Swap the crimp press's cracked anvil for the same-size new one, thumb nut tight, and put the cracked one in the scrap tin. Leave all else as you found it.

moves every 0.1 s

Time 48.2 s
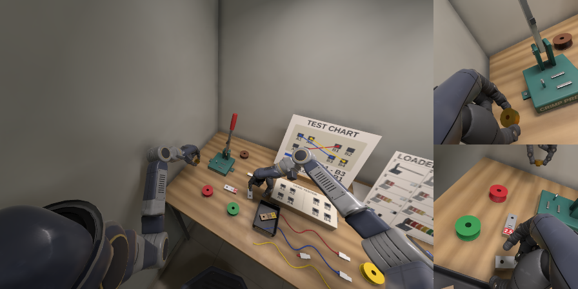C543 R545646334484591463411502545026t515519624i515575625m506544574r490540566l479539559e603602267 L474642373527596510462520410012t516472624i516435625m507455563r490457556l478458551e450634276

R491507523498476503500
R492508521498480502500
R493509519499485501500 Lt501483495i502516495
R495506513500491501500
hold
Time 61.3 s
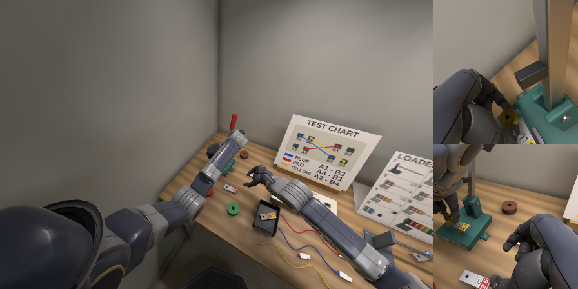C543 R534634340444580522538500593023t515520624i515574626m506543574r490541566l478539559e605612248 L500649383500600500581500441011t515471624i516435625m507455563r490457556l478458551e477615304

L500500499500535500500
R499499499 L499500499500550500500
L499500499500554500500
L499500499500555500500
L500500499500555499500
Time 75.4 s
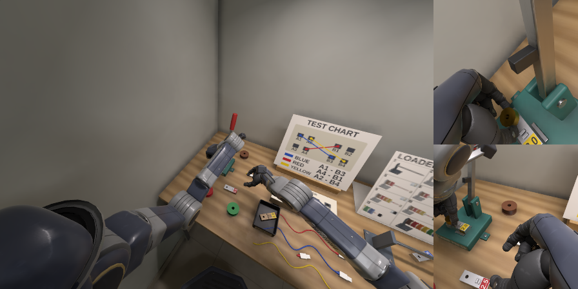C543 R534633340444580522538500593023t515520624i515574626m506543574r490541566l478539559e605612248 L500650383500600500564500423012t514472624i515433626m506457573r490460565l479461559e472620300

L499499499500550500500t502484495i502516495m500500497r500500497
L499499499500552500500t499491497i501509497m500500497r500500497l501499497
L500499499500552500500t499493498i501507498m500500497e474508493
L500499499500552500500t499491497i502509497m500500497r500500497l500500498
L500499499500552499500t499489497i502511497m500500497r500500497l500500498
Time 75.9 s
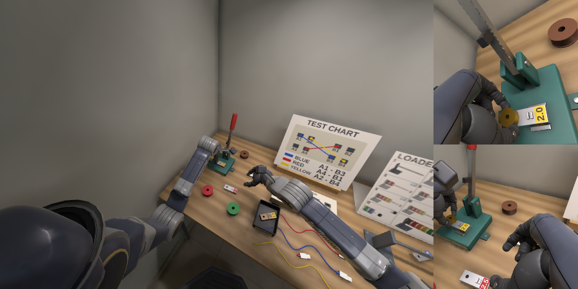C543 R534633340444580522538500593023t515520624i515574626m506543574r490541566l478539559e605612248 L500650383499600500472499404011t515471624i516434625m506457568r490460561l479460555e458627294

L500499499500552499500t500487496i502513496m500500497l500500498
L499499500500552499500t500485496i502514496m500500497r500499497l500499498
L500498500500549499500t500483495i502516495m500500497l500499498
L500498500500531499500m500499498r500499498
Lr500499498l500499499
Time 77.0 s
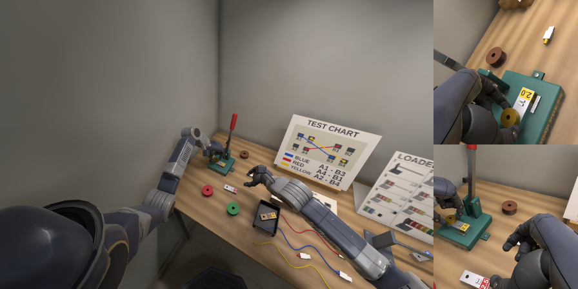C543 R534633340444580522538500593023t515520624i515574626m506543574r490541566l478539559e605612248 L500650383500600500410500457013t516473624i516434625m506455563r490458556l478459551e452620304

L500500499500458500500t500503500i500498500
L500500498500450500500i500498500
L500500498500448500500t500501500
L500500499500448500500t500502500m500501504r500501502l501502504
L500500500500448501500t499496500i499502501m500501511r500501510l501502509
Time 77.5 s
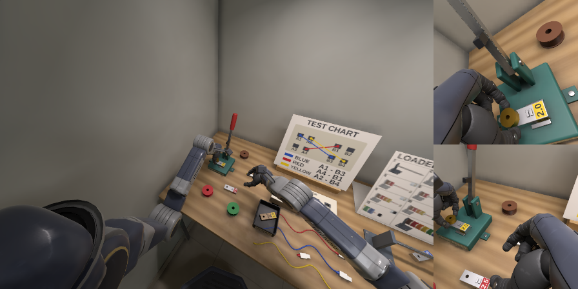C543 R534633340444580522538500593023t515520624i515574626m506543574r490541566l478539559e605612248 L500650383501600499477499403017t516476624i516431625m506456564r490459557l478459552e458627294

L500500499500447501500t499495500l501502508
L500500499501451501500i500503500
L499500499501469501500t500497499i500504499
L499499499500493501500t502489497i502512497m500500498r500500498l500500498
L499500499499520501500t503481494i503519494m500500497r500500497
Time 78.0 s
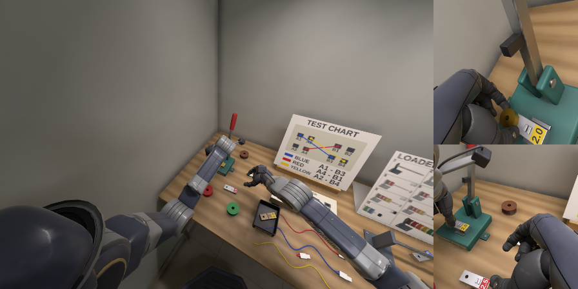C543 R534633340444580522538500593023t515520624i515574626m506543574r490541566l478539559e605612248 L500650383500600500540500408012t514472624i515434625m507457574r490460566l479461559e467624297

L499500499500541501500t503478493i504521493m500500497l501500497
L499499498500550500500t501478493i503521493m500500497r500500497l501499497
L499499499500552499500m500500497r500500497
L500500499500553500500t499479493i503522492m500500497l500500498e479496509
L500500499500552500500t497479493m500500497r500500497l500500498
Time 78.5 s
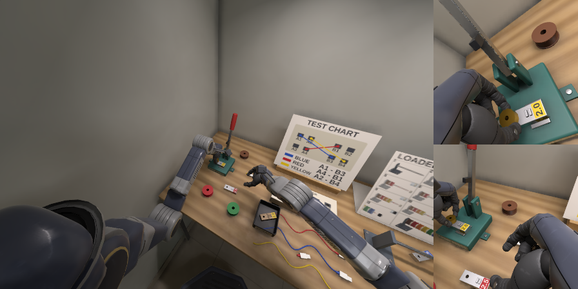C543 R534633340444580522538500593023t515520624i515574626m506543574r490541566l478539559e605612248 L501650383499600500453499412009t519470624i515436625m507457569r490460561l479460555e456626295

L497499500500552500500
L496499502500549499500t495480493i502518493m500500497r500499497l500499498
L495499503500530499500
L495498504501510499500t492483494i501514495m500500497l500499498
L495498505t495482494i502516494m500499498r499499498
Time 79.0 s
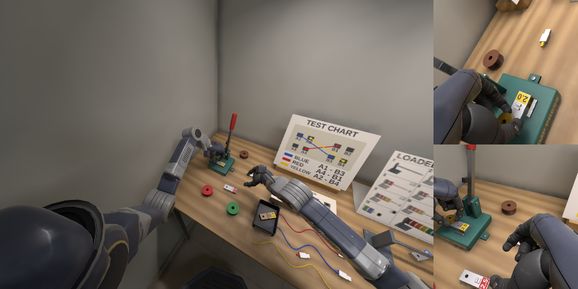C543 R534633341444580522538500593023t515520624i515574626m506543574r490541566l478539559e605612249 L501651382500600500408500460003t523466623i516441624m507457565r491459558l479459552e451620305

hold
L499500500500500500500t495485495i503515495m500499499l500499499
Lr500498499
Lt493488496i502514495
Lt494488495i501513495
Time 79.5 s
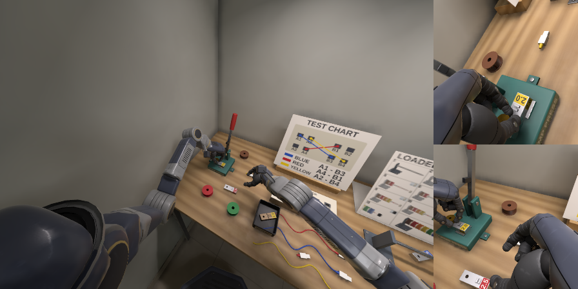C543 R534633341444580522538500593023t515520624i515574626m506543574r490541566l478539559e605612249 L502651381501600500408501461000t523461622i517445623m507455563r490457556l478458551e452620304

hold
hold
hold
Lt495494498
L494499503t495495498i502510496
L492499505500499501500t494505502i500501500m500500502r500502502l501501502
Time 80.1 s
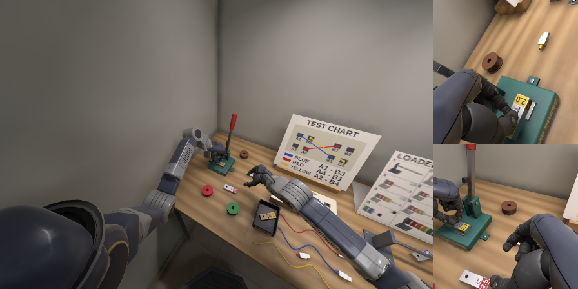C543 R534633341444580522538500593023t515520624i515574626m506543574r490541566l478539559e605612249 L502651381501600500408501461000t523455620i517446623m507455563r490457556l478458551e452620304

L491498507t493520504i499486502m500501505r500501503l501502505
L491498507t492528504i498479502m499501510r500501506l501503506
L491495506501498501500t489531505i498479502r500501505l500501506
L491486502t486532504i499488501l500501504
L489479498t483530502i499497500m500500502r500500502l500500502
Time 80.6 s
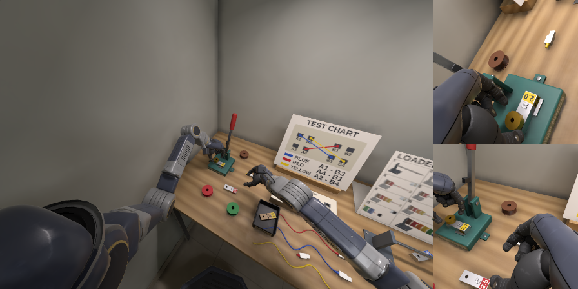C543 R534633340444580522538500593023t515520624i515574626m506543574r490541566l478539559e605612248 L500646383500600501409500459030t515485624i515423626m506457573r490459563l479461558e451619305

L489475488499497498500t494508500i500501500r500500502l500500502
L485473478500494494500t501496500m500500501r500500502
L482479472501492491500t503491501r500500502
L480485470501490489500t503493500
L480489471500489488500r500501501
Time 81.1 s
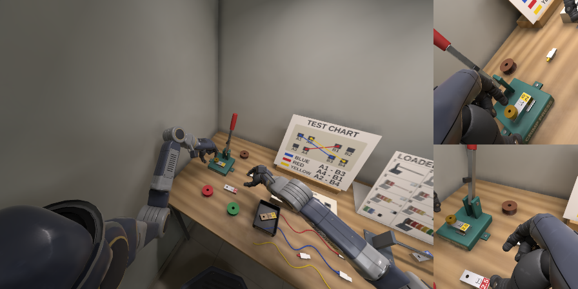C543 R534633340444580522538500593023t515520624i515574626m506543574r490541566l478539559e605612248 L491635370515599504417515447028t514483624i515424626m506457574r490459565l478461560e448626295

L481490473500489487500t501498500r500501501
L481490474501489487500
L481490474501489488500
L482490474500490489500
L484491475500492491500
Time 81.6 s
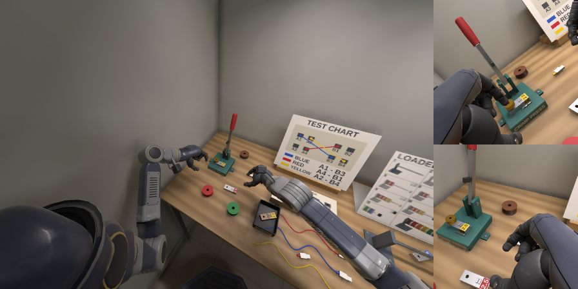C543 R534633340444580522538500593023t515520624i515574626m506543574r490541566l478539559e605612248 L482629356536593511435533432026t515482624i515424626m506457574r490460566l478461560e449634275

L487493480500494493500
L490495486500496496500
L495497492
hold
hold
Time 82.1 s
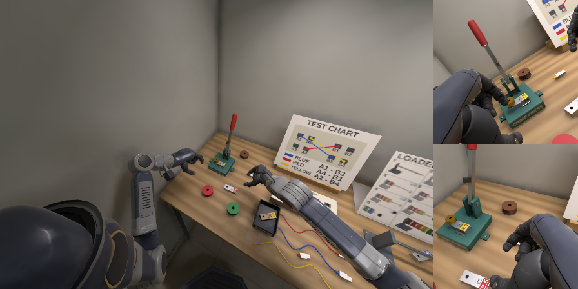C543 R534633341444580522538500593023t515520624i515574626m506543574r490541566l478539559e605612248 L479627352540591513440536429026t515482624i515424626m506457574r490460566l478461560e451636267

hold
hold
hold
L501499499
hold
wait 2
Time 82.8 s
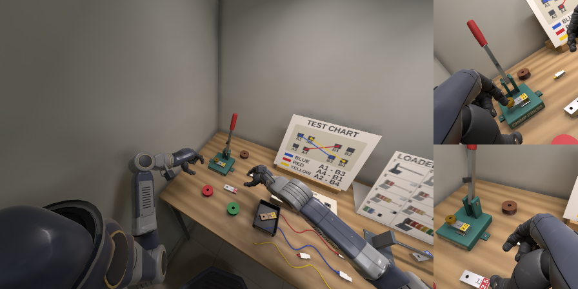C543 R534633340444580522538500593023t515520624i515574626m506543574r490541566l478539559e605612248 L479627352540591513440536429026t515482624i515424626m506457574r490460566l478461560e451636267

hold
hold
hold
hold
hold
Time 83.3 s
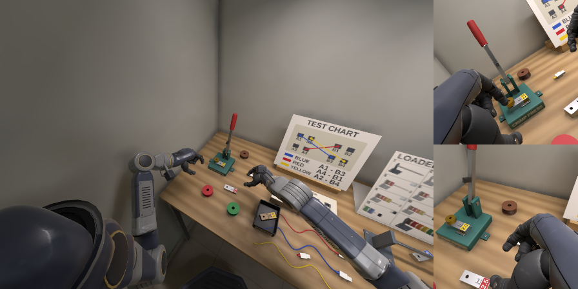C543 R534633340444580522538500593023t515520624i515574626m506543574r490541566l478539559e605612248 L479627352540591513440536429026t515482624i515424626m506457574r490460566l478461560e451636267

done
